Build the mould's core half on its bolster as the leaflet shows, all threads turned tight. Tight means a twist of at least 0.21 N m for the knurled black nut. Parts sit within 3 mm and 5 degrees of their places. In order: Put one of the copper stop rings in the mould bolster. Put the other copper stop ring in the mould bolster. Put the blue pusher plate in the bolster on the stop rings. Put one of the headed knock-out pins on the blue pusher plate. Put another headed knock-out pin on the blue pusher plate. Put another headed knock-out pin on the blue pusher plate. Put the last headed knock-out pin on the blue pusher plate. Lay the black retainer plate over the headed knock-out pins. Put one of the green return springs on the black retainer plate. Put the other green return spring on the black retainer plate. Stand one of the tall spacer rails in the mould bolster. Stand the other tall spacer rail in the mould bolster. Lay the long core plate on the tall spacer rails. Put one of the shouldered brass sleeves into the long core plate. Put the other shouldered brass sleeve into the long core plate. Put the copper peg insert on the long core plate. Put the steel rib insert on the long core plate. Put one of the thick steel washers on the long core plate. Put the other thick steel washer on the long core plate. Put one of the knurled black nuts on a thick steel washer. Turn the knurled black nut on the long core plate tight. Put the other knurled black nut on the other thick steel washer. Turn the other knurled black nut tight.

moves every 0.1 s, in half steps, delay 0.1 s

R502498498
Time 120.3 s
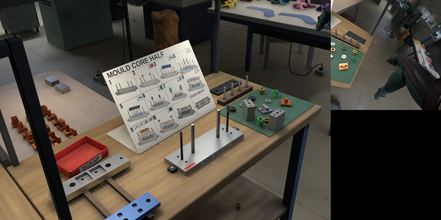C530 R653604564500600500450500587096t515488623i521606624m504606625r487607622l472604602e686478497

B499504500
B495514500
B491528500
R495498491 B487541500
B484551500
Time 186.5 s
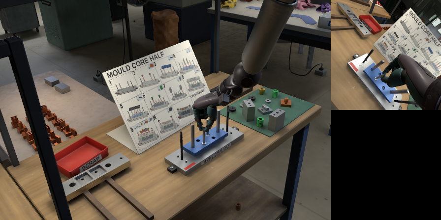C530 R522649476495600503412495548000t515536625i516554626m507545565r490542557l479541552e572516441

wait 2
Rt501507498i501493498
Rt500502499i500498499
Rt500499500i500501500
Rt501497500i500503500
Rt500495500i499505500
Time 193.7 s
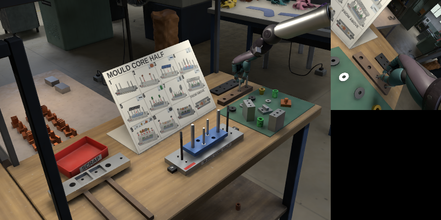C530 R572657578500600499413500550000t515537625i516557626m506543574r490540566l479539559e654564513

R500492498l501500497
R500480498t501509497i501492497m500500497r500500497
R500464498i501492498m500500497r500500497l501501498
R501454496m500500497l500500498
R499430492500498500500m500500497r500500497l500500498
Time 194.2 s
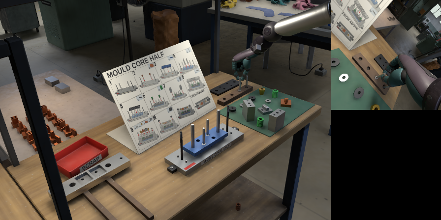C530 R572652578500600500413500550000t515538624i516556626m506544570r490540561l479540555e655560513

R496402483500496500500m500500497r500501497l500500498
R489378466500492500500e520414489
R480370444500488500500m500500497l500501499e521410485
R470378420500484502500
R461394401500480502500m500501498r500501499l500501499
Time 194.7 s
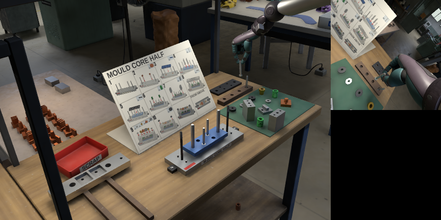C530 R569628570500600500410500544000t515538624i516556626m506544566r490541558l478540553e659542510

R455412386500476502500
R449428373500472500500
R448444367500472500500e497448481
R446456362500470502500e492458485
R446468362500470502500e486466488
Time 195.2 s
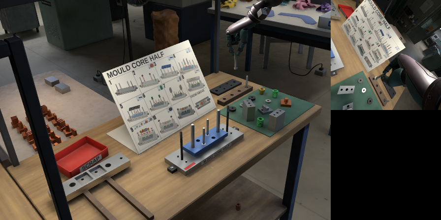C530 R557612543499600501403499525000t515538624i516556626m506545565r490541558l478541552e660527505

R445476360500470502500e473470490
R443484358500470502500
R443488358500470502500
R445496356498470502500
R445502358500470502500
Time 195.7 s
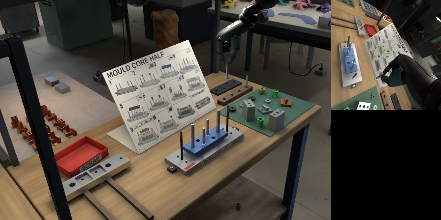C530 R544609512498600500400498502000t515538624i516556626m506545565r490542558l478541552e652520502

R446520362500470502500
R447542368500472502500e423508502
R458574390498476502500e416526507
R472606421498482502500e413540511
R485628455e414544509
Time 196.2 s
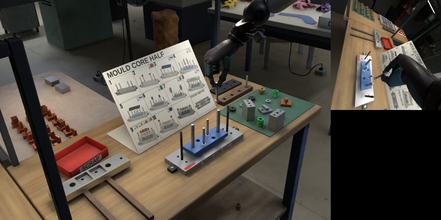C530 R533621486497600499402497483000t515538624i516556626m506545565r490542558l478541552e634521503

R495636481e420556510
R501620494
R504590499i502491497r499501499
R504554499
hold
